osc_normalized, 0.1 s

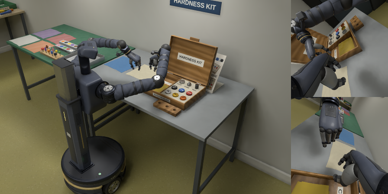R 557 -167 133, -17 0 -99, 20 98 -4, 20, tips 15 23 124, 16 71 126, 7 43 74, -10 40 66, -22 39 59. L 470 -66 133, 16 2 -99, -33 94 -3, 20, tips 15 -22 124, 15 -71 125, 7 -44 74, -10 -40 66, -22 -39 59. Base. Camera -859 -1468 1123, 60 59 -55, 69 -72 -1

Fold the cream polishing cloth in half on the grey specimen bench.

[0.014, 0.039, -0.013, -0.002, -0.012, -0.102, 0.59, 0.000, 0.000, 0.000, 0.000, 0.000, 0.000, 0.000, 0.000, 0.000, 0.000, 0.000, 0.000, 0.000, 0.000, 0.000, 0.027, 0.095, -0.014, 0.001, 0.017, 0.101, 0.58, 0.000, 0.000, 0.000, 0.000, 0.000, 0.000, 0.000, 0.000, 0.000, 0.000, 0.000, 0.000, 0.000, 0.000, 0.000, 0.000, 0.000, 0.000]
